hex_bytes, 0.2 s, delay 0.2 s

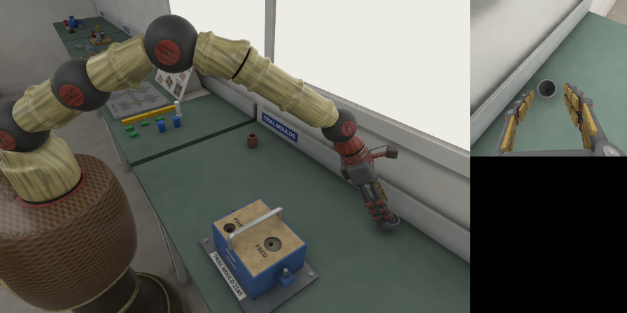R 375 582 527, 52 83 -18, -33 0 -94, 69. Camera 1524, -3 60 80, 100 5 0

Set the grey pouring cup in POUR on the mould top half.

7F37F18A98008008007A1
